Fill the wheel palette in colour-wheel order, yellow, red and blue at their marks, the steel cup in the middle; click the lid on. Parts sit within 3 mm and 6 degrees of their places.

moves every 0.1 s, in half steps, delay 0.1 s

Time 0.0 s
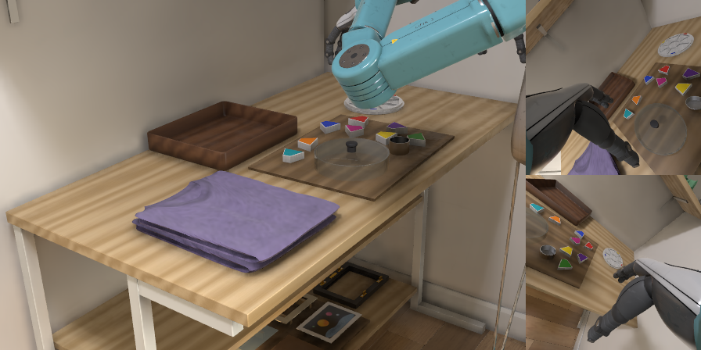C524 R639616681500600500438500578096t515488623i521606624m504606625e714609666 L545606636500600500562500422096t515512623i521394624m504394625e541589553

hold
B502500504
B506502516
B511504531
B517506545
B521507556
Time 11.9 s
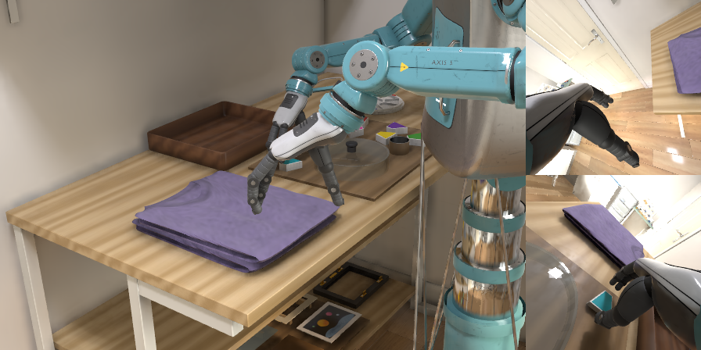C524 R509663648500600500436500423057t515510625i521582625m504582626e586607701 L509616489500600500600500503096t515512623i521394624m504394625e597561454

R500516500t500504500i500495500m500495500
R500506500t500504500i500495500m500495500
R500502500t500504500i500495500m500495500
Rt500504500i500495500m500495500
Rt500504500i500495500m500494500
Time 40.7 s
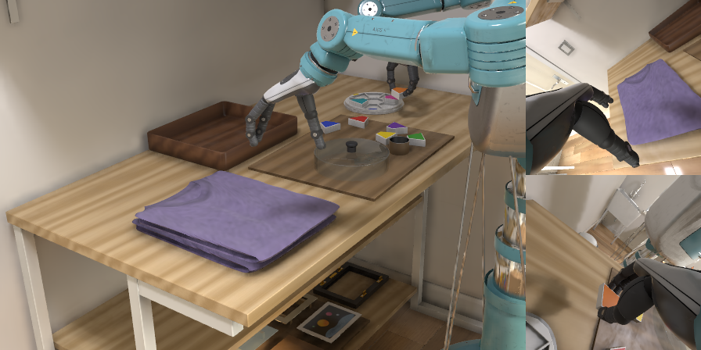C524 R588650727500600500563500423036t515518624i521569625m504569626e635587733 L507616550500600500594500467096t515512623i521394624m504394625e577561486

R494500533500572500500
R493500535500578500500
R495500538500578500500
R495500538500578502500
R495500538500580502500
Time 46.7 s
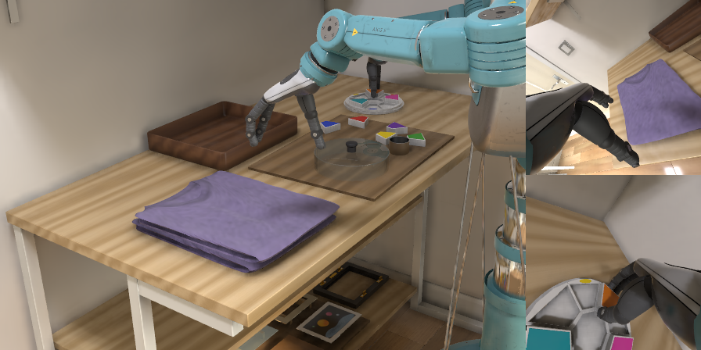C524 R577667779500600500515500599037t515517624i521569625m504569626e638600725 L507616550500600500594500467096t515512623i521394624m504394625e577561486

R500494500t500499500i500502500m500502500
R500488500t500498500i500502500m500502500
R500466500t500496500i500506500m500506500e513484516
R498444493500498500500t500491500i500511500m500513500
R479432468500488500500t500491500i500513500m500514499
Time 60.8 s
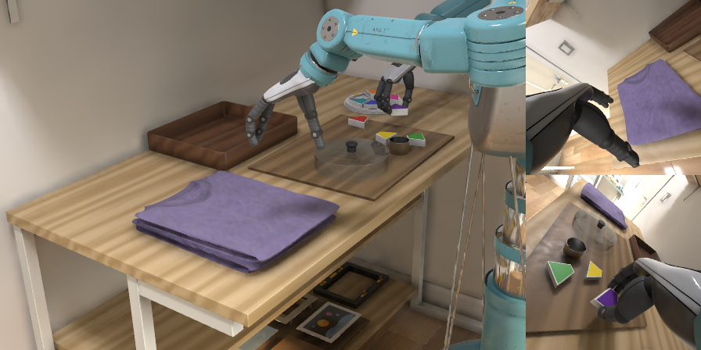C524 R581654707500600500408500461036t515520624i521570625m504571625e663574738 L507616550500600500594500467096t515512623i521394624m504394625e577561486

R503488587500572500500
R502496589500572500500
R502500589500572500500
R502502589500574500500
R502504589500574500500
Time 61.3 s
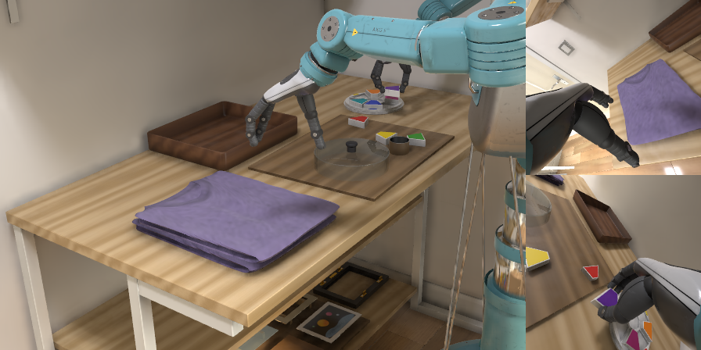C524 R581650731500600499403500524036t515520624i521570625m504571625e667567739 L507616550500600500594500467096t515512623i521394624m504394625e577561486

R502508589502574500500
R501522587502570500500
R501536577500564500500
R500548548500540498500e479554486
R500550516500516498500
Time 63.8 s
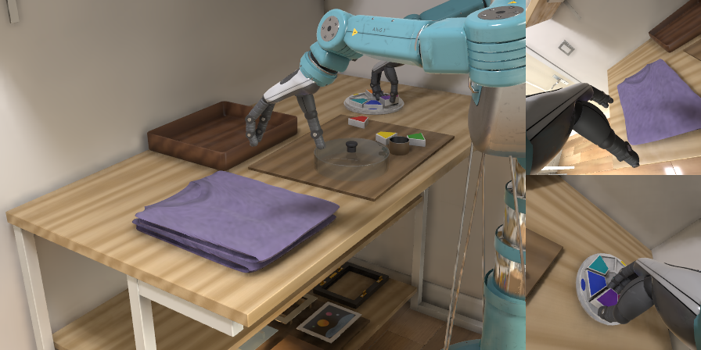C524 R582665755505600492443509582036t515520624i521570625m504571625e660585735 L507616550500600500594500467096t515512623i521394624m504394625e577561486

R495506505
R496504507
R500506502503500503500
R502506499509500506500
R503508497513500507500
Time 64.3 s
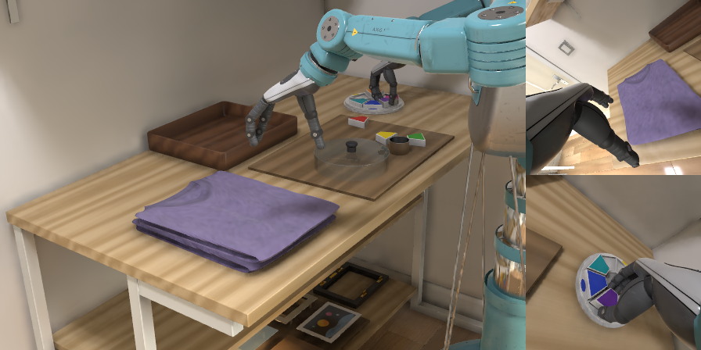C524 R581667755504600493443508582036t515519624i521570625m504570625e660586734 L507616550500600500594500467096t515512623i521394624m504394625e577561486

R503506497511500507500
R501506496
hold
hold
hold
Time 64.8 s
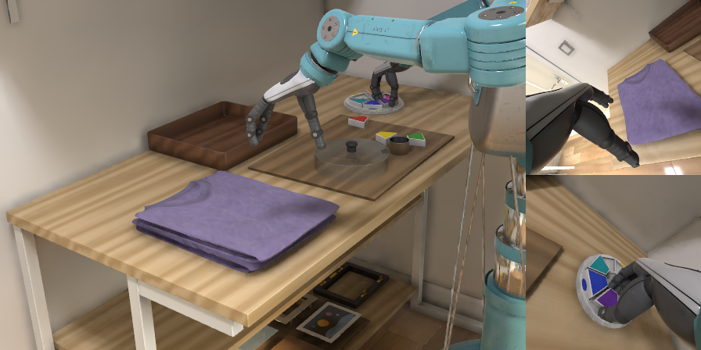C524 R581667755500600500443500582036t515519624i521570625m504570625e662587733 L507616550500600500594500467096t515512623i521394624m504394625e577561486

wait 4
R502504499t501509498i500495499m500497499
Rt500501500i500499500m500499500
R500502500t500499500i500501500m500501500
Rt500498500i500502500m500502500
R502498500t500498500i500502500m500503500
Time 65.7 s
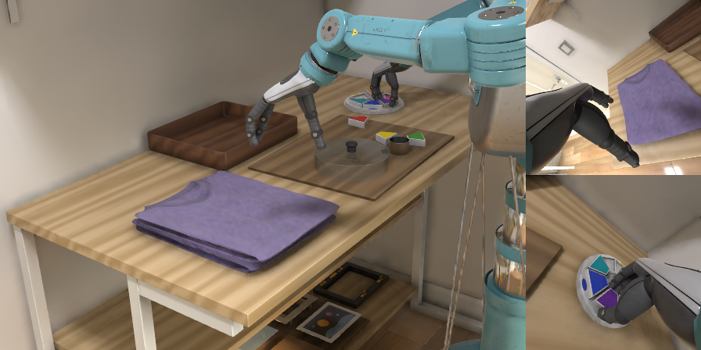C524 R581667755500600500443500582039t515518624i521571625m504571625e662587733 L507616550500600500594500467096t515512623i521394624m504394625e577561486

R502492499t500497500i500503500m500503500
R500468500t500493500i500509500m500510500
R499446496500494500500t500490500i500513500m500513500
R502438482500470500500t500493500
R504442466500444500500
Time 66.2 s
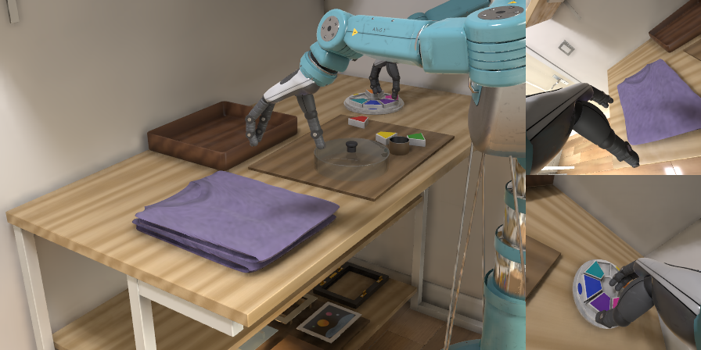C524 R581659754500600500439500580059t515509624i521583625m504584625e663583735 L507616550500600500594500467096t515512623i521394624m504394625e577561486

R505460456500428500500
R506476452500424500500
R505488454498426500500
R504494458498430500500
R503498462498436500500
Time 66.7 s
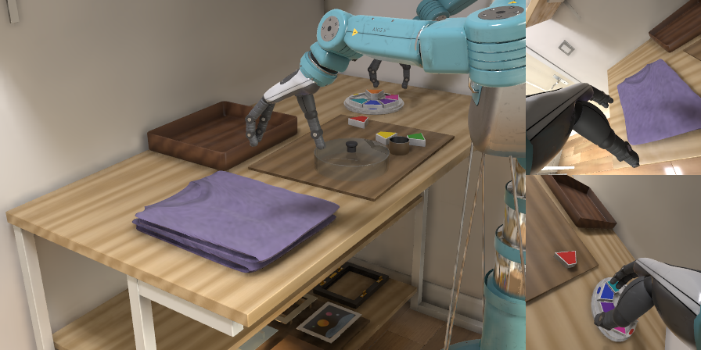C524 R583651742500600500404500526064t515507624i521586625m504586625e668565739 L507616550500600500594500467096t515512623i521394624m504394625e577561486

R502498466500442500500
R504498468500444500500
R504500466500442500500
R503500462498438501500
R503500457498434501500
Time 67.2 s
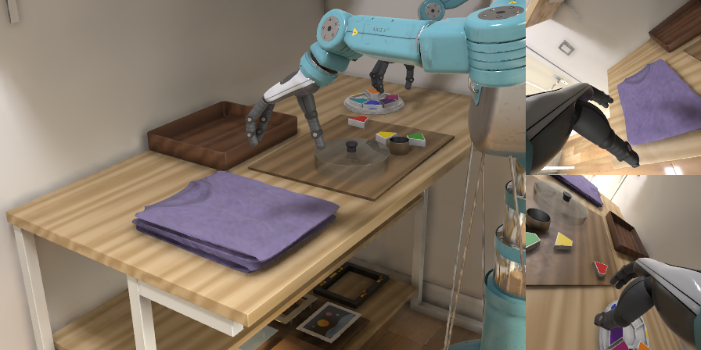C524 R584651733500600500404501472064t515507624i521586625m504586625e667564740 L507616550500600500594500467096t515512623i521394624m504394625e577561486

R503500453500428500500
R504500452500424500500
R503500453500422500500e470540497
R506500452500422500500
R503500453500424500500
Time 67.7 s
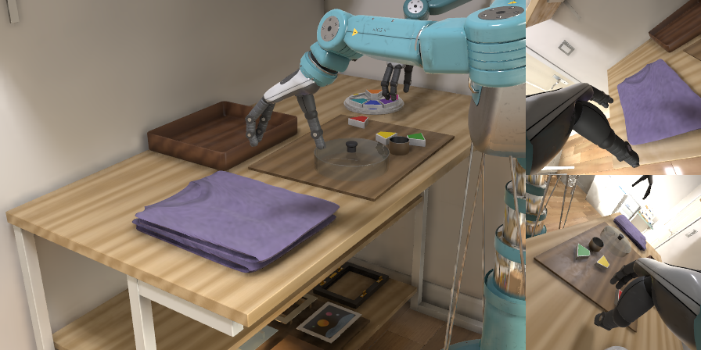C524 R585651721500600500444500417064t515507624i521586625m504586625e662573739 L507616550500600500594500467096t515512623i521394624m504394625e577561486

R504502452500424498500
R506500452500424498500
R505500454500422500500
R505502454500422500500
R504500452500424498500
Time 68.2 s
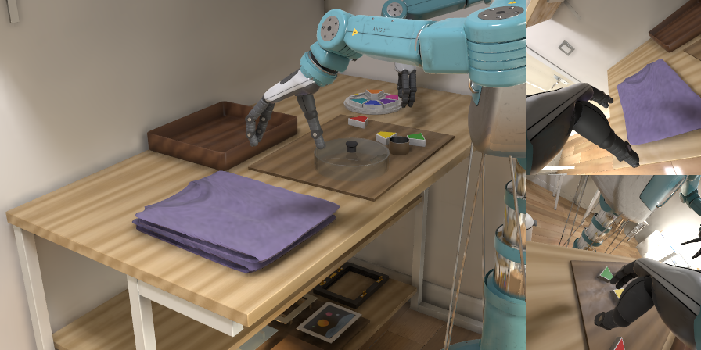C524 R587651708499600500513500401064t515507624i521586625m504586625e649584736 L507616550500600500594500467096t515512623i521394624m504394625e577561486

R504500452500424498500e437516486
R506500452500424498500e438512484
R505502454500424500500e441516479
R506502452500424500500
R504504452502424500500e437508478
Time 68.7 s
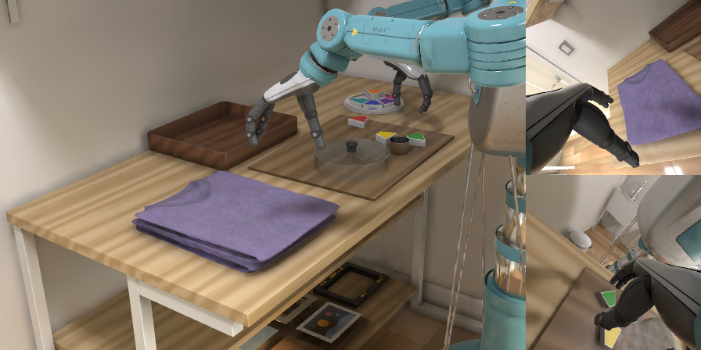C524 R589651695500600500575500434064t515507624i521586625m504586625e634590731 L507616550500600500594500467096t515512623i521394624m504394625e577561486

R504506452500424500500e430488484
R503510453500426498500e426478481
R504518460500438498500e435482479
R504530474500458500500e457494481
R503530486500478500500
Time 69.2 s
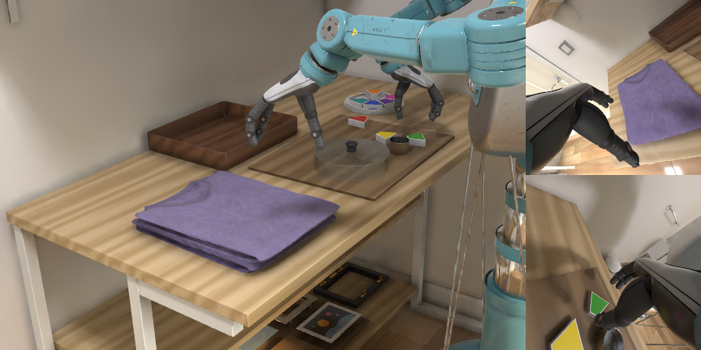C524 R590654683500600500600500493064t515507624i521586625m504586625e616588725 L507616550500600500594500467096t515512623i521394624m504394625e577561486

R501516496500492500500
hold
R500500500
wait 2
R500518502t500503500i500497500m500498500
R501536504500502500500t500506500i500494500m500495500
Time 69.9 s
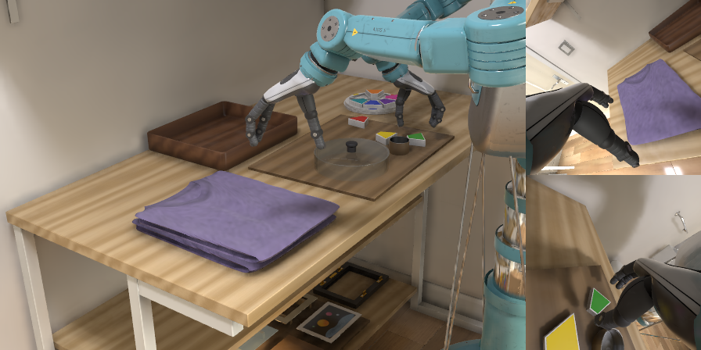C524 R590657682500600500600500499064t515507624i521586625m504586625e613589723 L507616550500600500594500467096t515512623i521394624m504394625e577561486

R501540502
R502534500t500505500i500495500m500495500
R500524500t500504500i500495500m500495500
R500516500t500504500i500495500m500495500
Rt500504500i500495500m500495500
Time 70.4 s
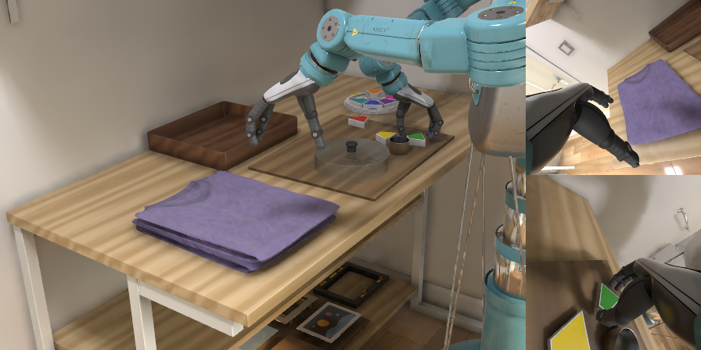C524 R590666683500600500600500498050t515514624i521578625m504580625e613592721 L507616550500600500594500467096t515512623i521394624m504394625e577561486

Rt500504500i500495500m500495500
Rt500504500i500496500m500495500
Rt500504500i500496500m500495500
Rt500499500i500501500m500495500
Rt500501500i499500500m500499500
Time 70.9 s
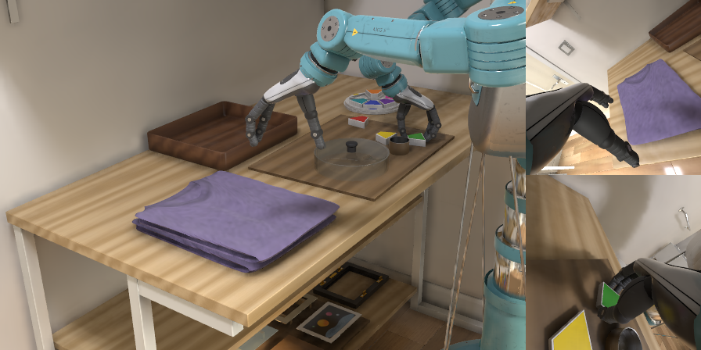C524 R590667683500600500600500498039t515518625i521572625m504572625e613592721 L507616550500600500594500467096t515512623i521394624m504394625e577561486

Rt501508498i500496499m500499499
Rt501515498i500492499m500498499
Rt501517497i500490498m500495498
hold
R500496500t501516497i499489498m500493498
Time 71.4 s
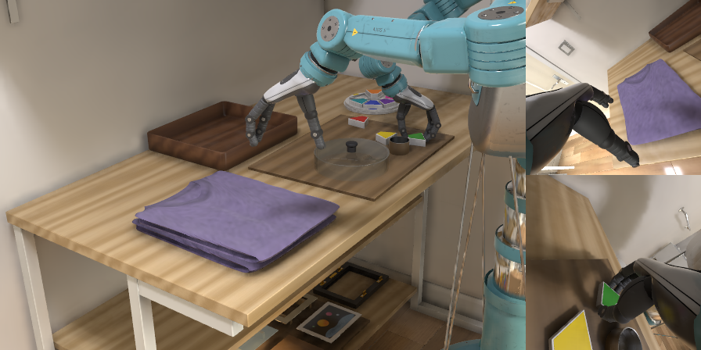C524 R590667683500600500600500498036t515521624i521572625m504572625e613592721 L507616550500600500594500467096t515512623i521394624m504394625e577561486

R500470500
R499442506500506500500
R491430527500528500500
R483432549500554500500
R479454565498570500500
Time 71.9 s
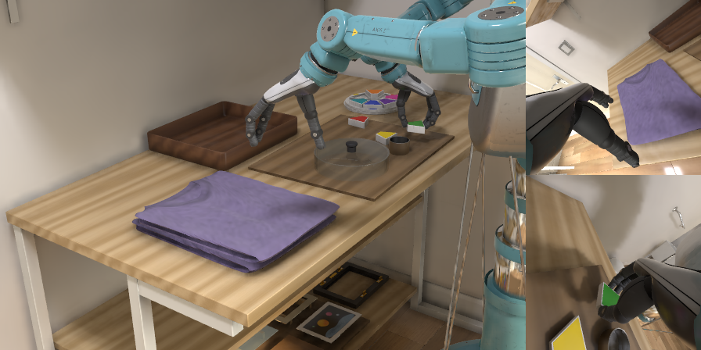C524 R589657685500600501599500490036t515520624i521571625m504571625e616588725 L507616550500600500594500467096t515512623i521394624m504394625e577561486

R478476571498578500500
R478492573500580500500e545476528
R478498573500580500500e542478523
R477500575500580500500
R477500575500580500500
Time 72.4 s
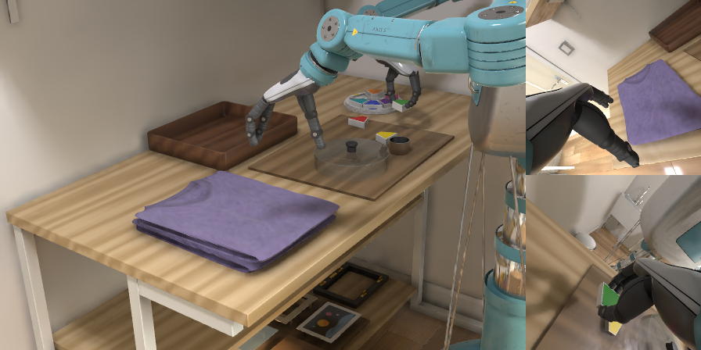C524 R583650703500600500568500427036t515520624i521571625m504571625e628580734 L507616550500600500594500467096t515512623i521394624m504394625e577561486

R478500573502580500500
R478500573502578500500
R478500573500578502500
R478500573500580502500
R478500573502580500500e531484510
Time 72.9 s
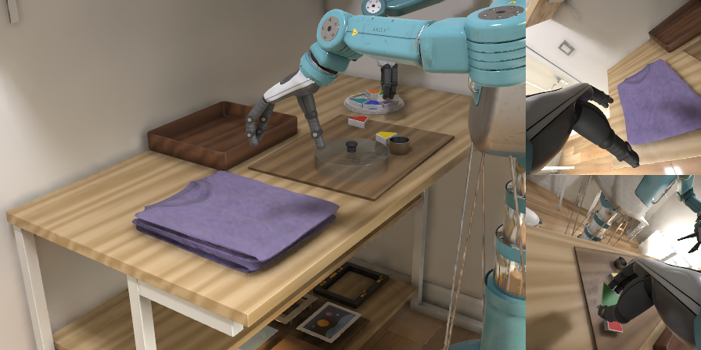C524 R577650723501600499500499400036t515520624i521571625m504571625e637578737 L507616550500600500594500467096t515512623i521394624m504394625e577561486

R478500573502578500500
R478498573500578500500
R478500573500580500500
R478500573502580500500
R478502571501580502500t500516497m501494499
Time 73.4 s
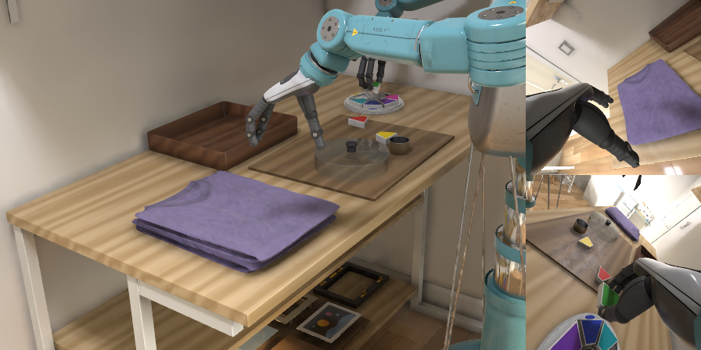C524 R570650743501600499431500427036t515520624i521571625m504571625e645575739 L507616550500600500594500467096t515512623i521394624m504394625e577561486

R478504571501580502500
R476506570502578500500
R476516570502578500500e487494503
R478530564502574500500
R485546542502548500500
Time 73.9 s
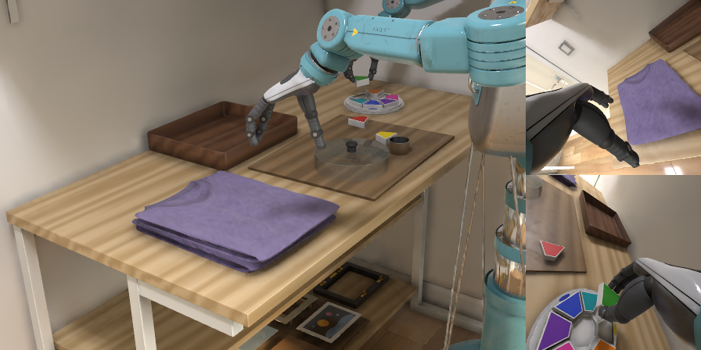C524 R564652763500600499400500493036t514520624i521571625m504571626e646574740 L507616550500600500594500467096t515512623i521394624m504394625e577561486

R492554516502520500500
R497540503
R500518500
R500506498
R500502498500500500500
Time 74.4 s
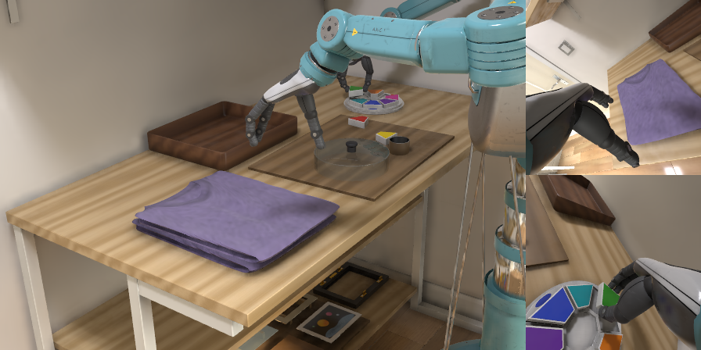C524 R562661769500600500401500516036t514520624i521571625m504571626e641579738 L507616550500600500594500467096t515512623i521394624m504394625e577561486

hold
hold
hold
R499500498
R497500495501502502500
R498502493500502506500
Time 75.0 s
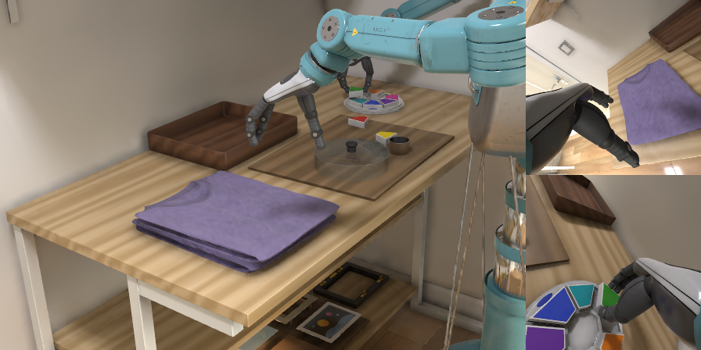C524 R562662768500600500401500516036t514520624i521571625m504571626e641579738 L507616550500600500594500467096t515512623i521394624m504394625e577561486

R499506496502502509500
R499510498502502509500
R500512498501500511500
R502512500502500509500
R504512501
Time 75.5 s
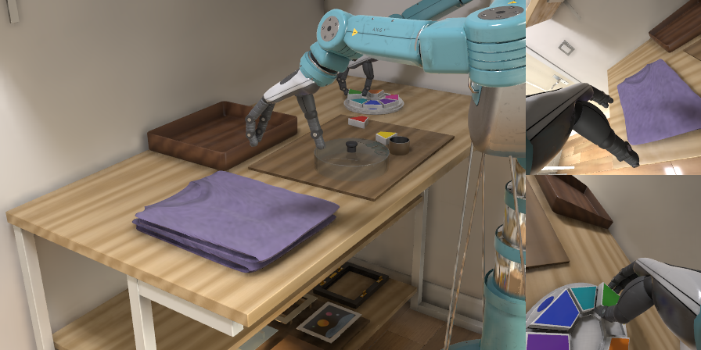C524 R561664767491600501402491518036t514520624i521571625m504571626e643580737 L507616550500600500594500467096t515512623i521394624m504394625e577561486

R502510499
R504506499
R506506500
R504506499499500496500t502516497m500494498
R498508500498500491500
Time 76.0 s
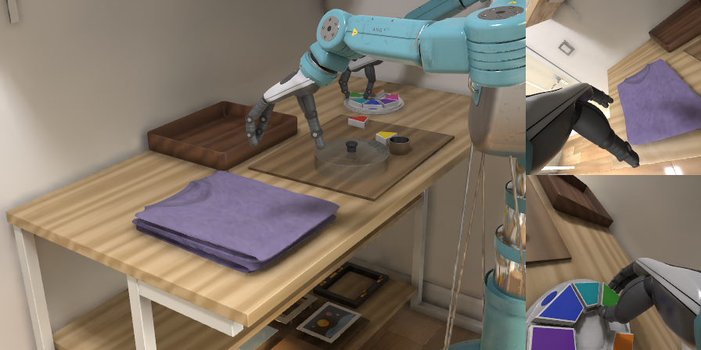C524 R562666767491600502402490518036t514520624i521571625m504572626e644582737 L507616550500600500594500467096t515512623i521394624m504394625e577561486

R496510501497500487500
R496508501497500487500
R496504499498500491500
hold
hold
